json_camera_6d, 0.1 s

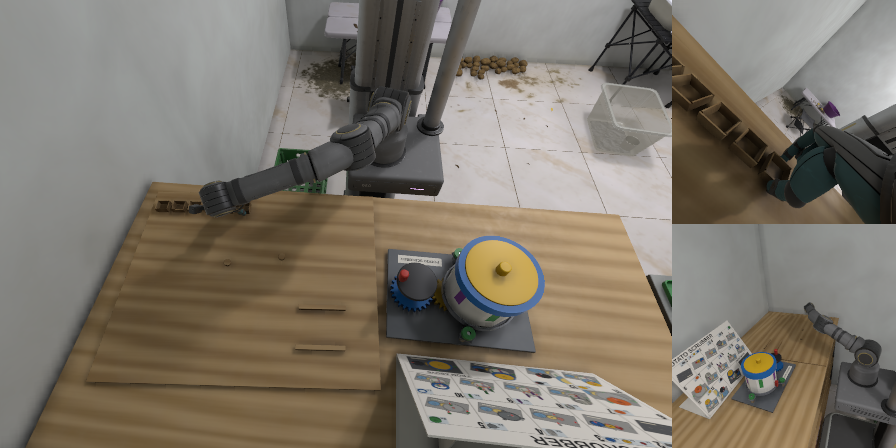R -254 -46 922, -1 52 85, 9 -85 52, 12, tips 10 23 104, 13 58 105, 5 38 53. Base. Camera 1621, 0 -53 -85
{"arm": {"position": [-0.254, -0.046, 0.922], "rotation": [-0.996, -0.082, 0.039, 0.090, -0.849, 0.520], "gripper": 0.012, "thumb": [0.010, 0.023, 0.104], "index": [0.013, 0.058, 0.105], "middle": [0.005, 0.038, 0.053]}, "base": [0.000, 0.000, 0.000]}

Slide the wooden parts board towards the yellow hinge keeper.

{"arm": {"position": [-0.256, -0.041, 0.919], "rotation": [-0.996, -0.081, 0.038, 0.089, -0.845, 0.527], "gripper": 0.000, "thumb": [0.018, 0.057, 0.087], "index": [0.019, 0.021, 0.085], "middle": [0.005, 0.038, 0.053]}, "base": [0.000, 0.000, 0.000]}
